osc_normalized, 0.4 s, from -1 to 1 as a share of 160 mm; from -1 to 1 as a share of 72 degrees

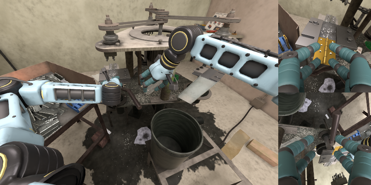R 473 179 298, 9 44 -89, -78 59 21, 39, tips 19 -28 131, 19 28 131, -19 28 131, -19 -28 131. L 485 408 231, 67 63 -39, 73 -65 21, 15, tips 18 16 131, 19 -16 131, -19 -16 130, -19 16 130. Base. Head 29 40. Camera 128 43 572, 67 36 -65, 48 -88 0

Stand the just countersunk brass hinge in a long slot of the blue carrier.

[0.000, 0.000, 0.000, 0.000, 0.000, 0.000, 0.29, 0.000, 0.000, 0.000, 0.000, 0.000, 0.000, 0.000, 0.000, 0.000, 0.000, 0.000, 0.000, -0.049, -0.041, -0.061, -0.286, -0.344, 0.258, 0.72, 0.000, 0.000, 0.000, 0.000, 0.000, 0.000, 0.000, 0.000, 0.000, 0.000, 0.000, 0.000, 0.000, 0.000, 0.000, 0.000, 0.000]
